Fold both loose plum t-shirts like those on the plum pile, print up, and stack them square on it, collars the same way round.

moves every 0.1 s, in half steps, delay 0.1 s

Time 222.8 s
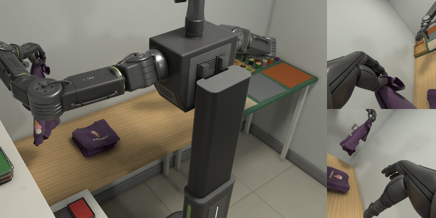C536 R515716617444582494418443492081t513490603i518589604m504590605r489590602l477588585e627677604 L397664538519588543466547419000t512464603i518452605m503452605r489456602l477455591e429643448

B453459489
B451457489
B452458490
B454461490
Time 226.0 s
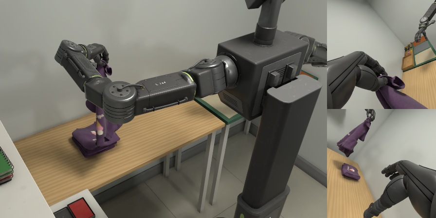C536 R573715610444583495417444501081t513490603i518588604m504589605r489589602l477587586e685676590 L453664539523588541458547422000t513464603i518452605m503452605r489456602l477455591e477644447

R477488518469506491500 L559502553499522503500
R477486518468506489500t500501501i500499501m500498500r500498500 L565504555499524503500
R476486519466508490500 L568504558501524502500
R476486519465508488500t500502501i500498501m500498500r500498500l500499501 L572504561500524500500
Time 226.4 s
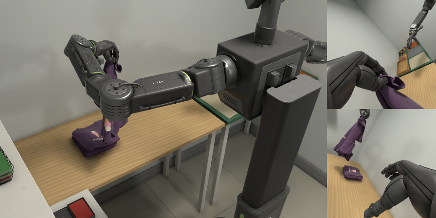C536 R569714612449584482414450512081t513491604i518588605m504587605r489588602l477586587e681675595 L462665548526589538449546428000t513464603i518452605m503452605r489457602l477455591e475646452

R474486519463508489500 L574504564500526500500
R475486521463508487500t500502500i500498500m500498500r500498500 L574504566500528500500l500501500
R473486522461508488500t500505501i500498500m500498500r500499500 L575504568500528500500
R473486522461508488500t500502500r500498500 L577504567500528500500e481516576
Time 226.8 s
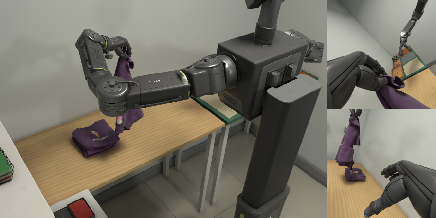C536 R565712615453582467412459525079t513494604i518585605m504585605r489586602l477585587e676677599 L473665558531589533439546435000t513463603i518452605m503452605r489457602l477455591e471649461

R472486520461508488500l500499501 L577504567501528502500e484512577
R472486520463506487500r500498500l500499500 L576504565499528503500
R472488520463506487500i500499500m500499500l500498501 L576504565499526503500
R474488519463508487500r500498500 L574504564498526501500
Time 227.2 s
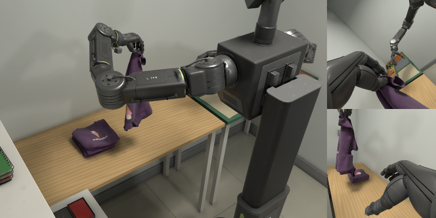C536 R560710618457576452411472536076t513495604i518583605m504584605r489584602l477583588e670679603 L485667568535589528429545445000t513463603i518452605m503452605r489457602l477456591e469652473

R474488519463508489500t500507501i500497500m500498500r500499500 L573504562500526500500t502484493
R475488517465508488500t500502500i500499500m500498500r500499500l499500500 L569504560500524500500
R477488516466506490500t500506501i500497500m500498500r500499500 L567504556501524502500e504506587
R478490515469506491500t500499500i500499500 L564504553501522502500r500501500e507502579
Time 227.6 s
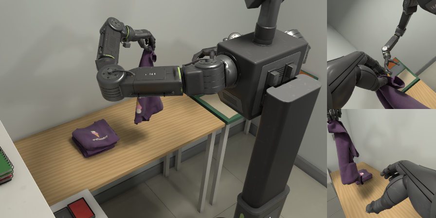C536 R556708621459567439411486543070t513499605i518581606m504582605r489582602l477581589e663681606 L496667578539590522422544455000t513463603i518452605m503452604r489457602l477456591e468654487

R480490514471506492500i500500499r500499500 L558504550501520502500
R482490513474506493500i500501500 L552502543500518500500i499512495
R488492508481504494500t500499499 L537500531500512500500
L523500515
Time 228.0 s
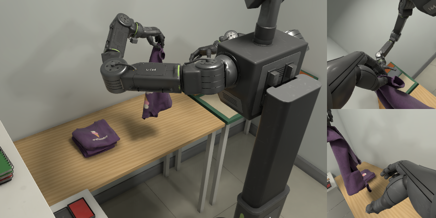C536 R553707623460560430412496547070t513499605i518580605m504581605r490582602l477580590e658682608 L504668585540590518418544463000t513463603i518452605m503452604r489457602l477456591e469654499

hold
R500498496
hold
hold
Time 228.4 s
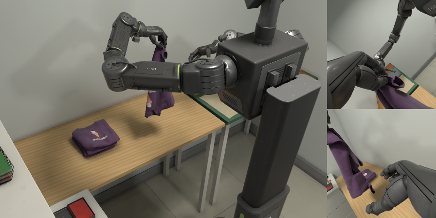C536 R552706624460557428412500548070t513498604i518581605m504581605r490582602l477580590e656682609 L507668588541590517417544466000t513463603i518452605m503452604r489457602l477456591e470654503

hold
hold
L501498497
L500498496
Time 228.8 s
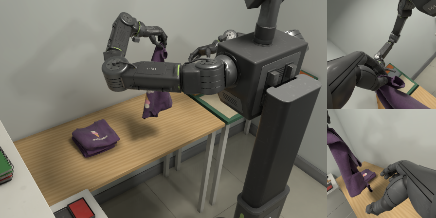C536 R552706624460557428412500548070t513498604i518581605m504581605r490582602l477580590e656682609 L507668588541590517417544466000t513463603i518452605m503452604r489457602l477456591e470655503

hold
hold
hold
hold
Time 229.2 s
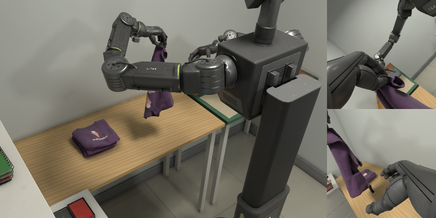C536 R552706624460557428412500548070t513498604i518581605m504581605r490582602l477580590e656682609 L507668587541590517417544466000t513463603i518452605m503452604r489457602l477456591e470654503

hold
hold
hold
hold
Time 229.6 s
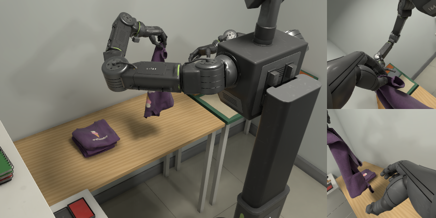C536 R552706624460557428412500548070t513498604i518581605m504581605r490582602l477580590e656682609 L507668588541590517417544466000t513463603i518452605m503452604r489457602l477456591e470655503

hold
hold
hold
hold
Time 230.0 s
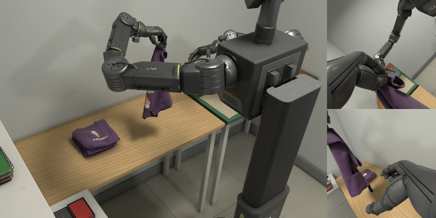C536 R552706624460557428412500548070t513498604i518581605m504581605r490582602l477580590e656682609 L507668588541590517417544466000t513463603i518452605m503452604r489457602l477456591e470654502

hold
hold
hold
hold
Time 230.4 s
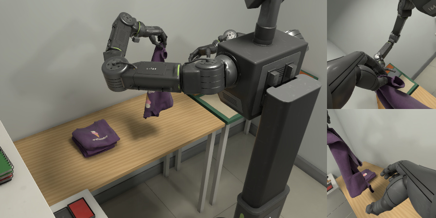C536 R552706624460557428412500548070t513498604i518581605m504581605r490582602l477580590e656682609 L507668588541590517417544466000t513463603i518452605m503452604r489457602l477456591e470654502

hold
hold
hold
hold
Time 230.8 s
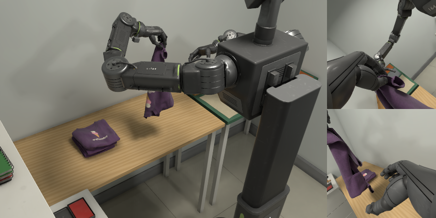C536 R552706624460557428412500548070t513498604i518581605m504581605r490582602l477580590e656682609 L507668588541590517417544466000t513463603i518452605m503452604r489457602l477456591e470654502

hold
hold
hold
hold
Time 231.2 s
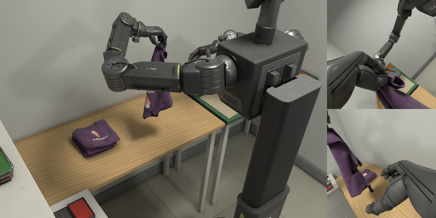C536 R552706624460557428412500548070t513498604i518581605m504581605r490582602l477580590e656682609 L507668588541590517417544466000t513463603i518452605m503452604r489457602l477456591e470654502

R499498498500502500500t500502500m500499500r500499500l500499500
R484490499497508504500t500504500r500497500
R468480498494514505500t500510501i500496500m500497500r500495500l500498501
R451474495490520507500t500503500m500495500e481500507
R440472491489526510500t500504500i500496500m500495500r500495500l500498501
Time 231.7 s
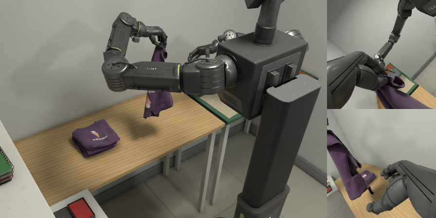C536 R550705624458556429414499551066t513502604i518580606m504580605r490579602l477577591e655682609 L507668588541590517417544466000t513463603i518452605m503452604r489457602l477456591e470654502

R434474488487530511500i500496500m500495500r500496500
R431478482487532511500t500504500i500496500m500495500r500495500l500495501
R429484477486534511500i500496500m500495500r500495500
R427488473486534511500t499505500i500496500m499495500r500495500l500496500
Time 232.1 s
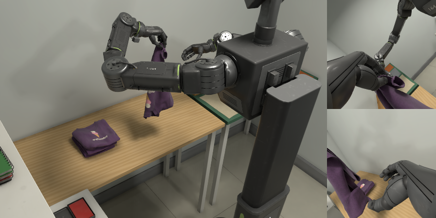C536 R540701623445549432422499563056t513506604i518574605m504574605r490573602l477574592e652683610 L507668588541590517417544466000t513463603i518452605m503452604r489457602l477456591e470654503

R427494469488530512500i500496500m499495500l500497500
R428498466492522511500t500504500i500496500m500495500r500496500l500496500
R432506462495518507500t500503500i500495500
R435512458497514504500t500503500i500498500m500499500r500497500l500497500
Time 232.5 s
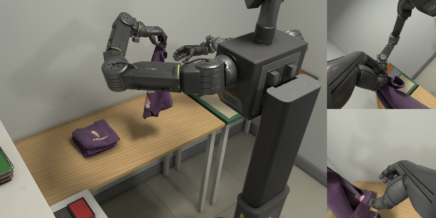C536 R528700620432541439434500575046t512511604i518570605m503568605r490568602l477569592e646684611 L507668587541590517417544466000t513463603i518452605m503452604r489457602l477456591e470654502

R440516458497514504500t501510499i500495500m500498500r500498500
R448516461497512504500t500499500i500499500m499500500
R464512473499510503500t500507499i500495499m500497500
R481508485t500497500i500499500m500499500
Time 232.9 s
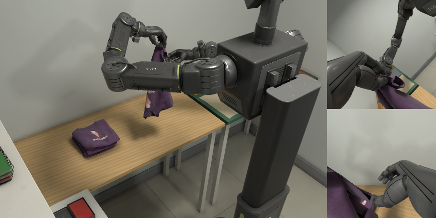C536 R518702614427538444439500579036t513517604i517565606m503566605r490566602l477567592e638691607 L507668587541590517417544466000t513463603i518452605m503452604r489457602l477456591e470654502

hold
hold
hold
hold
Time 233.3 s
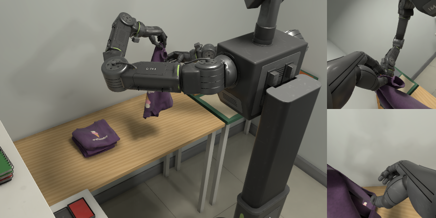C536 R515703612425538445441500581037t513515604i517564605m503565605r490565602l477567592e636695605 L507668587541590517417544466000t513463603i518452605m503452604r489457602l477456591e470654502

hold
hold
R502498495
hold
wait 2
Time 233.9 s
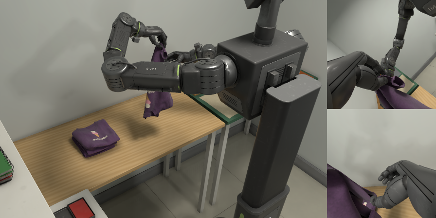C536 R515703612425538446441500581038t513514604i517564605m503565605r490565602l477567592e636695605 L507668587541590517417544466000t513463603i518452605m503452604r489457602l477456591e470654502

R489504487500502500500
R478510477500504500500i500499500r500499500
R467514469498506501500m500499500
R462516467m500501500l500499500
R461516466498506501500t500505500i500497500m500499500
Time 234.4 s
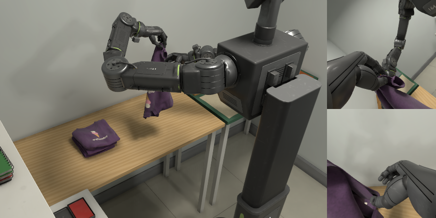C536 R513704610425538446442500581038t513514604i517564605m503565605r490565602l477567592e633698602 L507668588541590517417544466000t513463603i518452605m503452604r489457602l477456591e470654502

R464516467501506502500t500501500i501500500
R475510476i500501500
hold
R496500493500502500500
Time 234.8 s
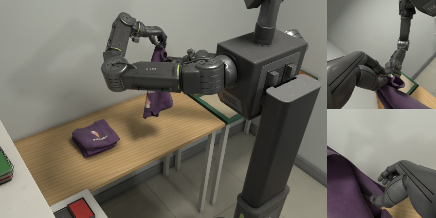C536 R506707605423537449445500583035t513516604i518563606m503564605r490565602l477566592e627703597 L507668587541590517417544466000t513463603i518452605m503452604r489457602l477456591e470654502

hold
hold
hold
Rt500502500i500497500m500498500r500497500l500499500
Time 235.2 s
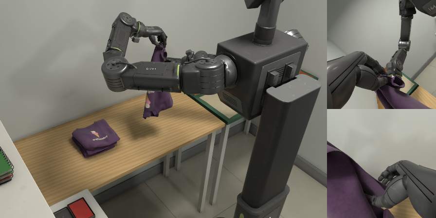C536 R505708604422537449445500584036t513515604i517564606m503564605r490565602l477566592e626704596 L507668587541590517417544466000t513463603i518452605m503452604r489457602l477456591e470654502

Rt500504500m500499500l500498500
Rt500501500i500498500m500498500r500498500l500499500
Rt500505500i500497500l500499500
Rt501511498i500493499m500496500r500498500l500497500
Rt500499500i500499500m500499500
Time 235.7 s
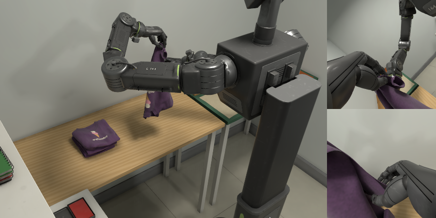C536 R505707604422537449445500584032t513518604i517561605m503562605r490562602l477564592e626704596 L507668587541590517417544466000t513463603i518452605m503452604r489457602l477456591e470654502

Rt500505499i500496499m500498500r500498500
Rt499496501i500502500
R504498498t499500501i500499500m500498500r500497500l500498500
Rt500499500m500499500l500497500
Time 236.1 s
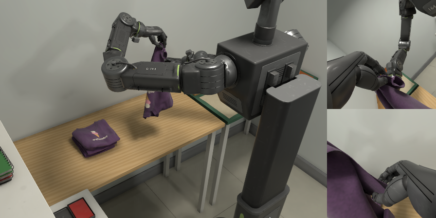C536 R505707604422537449445500584023t513523604i517557605m503560605r490560602l477562592e626704596 L507668587541590517417544466000t513463603i518452605m503452604r489457602l477456591e470654502

Rt501508498i500495499m500498499
Rt500502500i500499500m500500501
R504500498t500507499i500497500m500498500r500498500l500498500
Rt499497502i500501501m500499501
